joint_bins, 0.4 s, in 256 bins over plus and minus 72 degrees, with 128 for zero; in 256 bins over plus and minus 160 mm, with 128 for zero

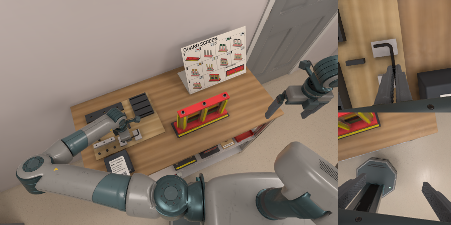R joints 108 47 -74 136 -60 100 -87, 380 -202 379, 0 0 -100, 0 -100 0, 128. L joints 83 84 -107 123 -104 70 -25, 405 482 55, 0 0 -100, -91 -41 0, 6. Torso joints 790. Base. Camera 24 229 1084, 46 3 -89, 1 -100 -3

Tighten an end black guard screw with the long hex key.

128 128 128 128 128 128 128 255 132 127 135 132 137 131 131 0 128 128 128 128
